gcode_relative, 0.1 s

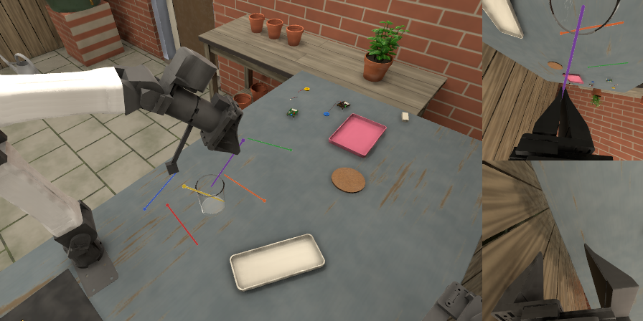R 398 -296 940, -1 1 -100, 1 100 1, 75. L 428 205 994, 68 -33 -65, 36 93 -9, 3. Camera 155 -178 1452, 42 55 -72, 78 -63 -3

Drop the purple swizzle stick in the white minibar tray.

T2 G91 G1 X3.3 Y-6.9 Z7.5 A0.4 B1.6 C-0.3 S0.0
